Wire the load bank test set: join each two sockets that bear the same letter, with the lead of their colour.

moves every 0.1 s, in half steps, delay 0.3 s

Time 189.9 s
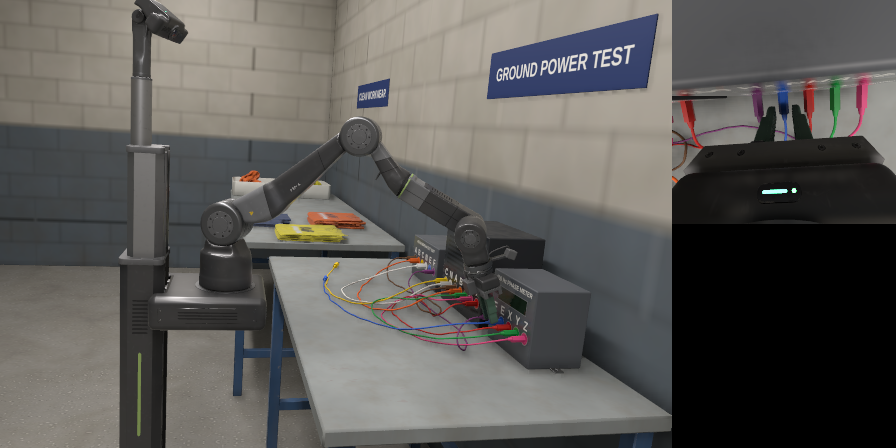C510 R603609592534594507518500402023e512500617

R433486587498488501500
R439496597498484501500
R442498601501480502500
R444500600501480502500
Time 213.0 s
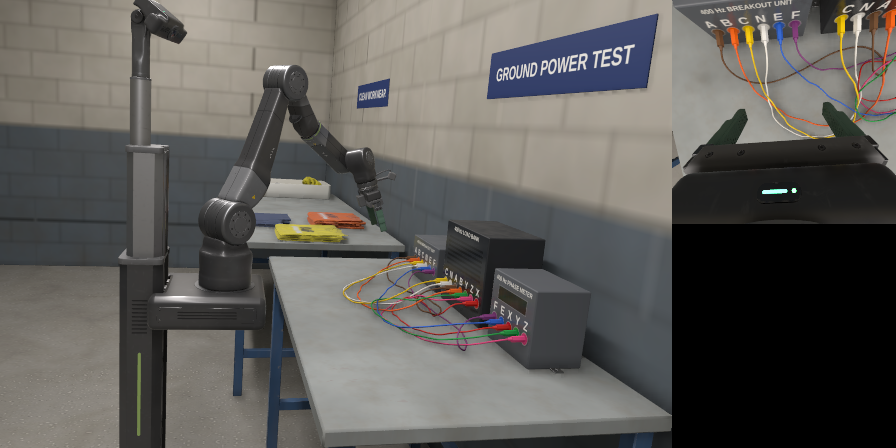C510 R540578713534594506519500402110e460469666

done
